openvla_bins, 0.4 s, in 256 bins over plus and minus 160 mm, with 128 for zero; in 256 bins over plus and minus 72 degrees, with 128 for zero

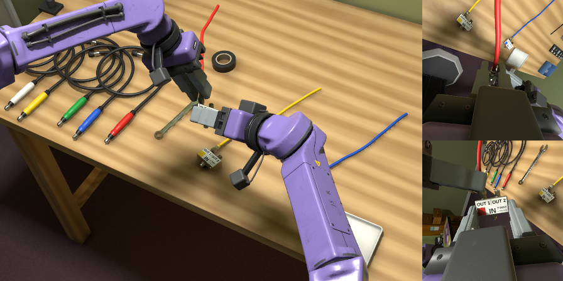R -2 -39 1060, -64 -20 74, 71 21 67, 54. L -22 -92 1071, 45 57 69, 88 -13 -46, 17. Camera 1865, -8 -61 -79

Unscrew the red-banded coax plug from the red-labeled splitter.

128 128 128 128 128 128 120 128 126 131 127 203 106 45
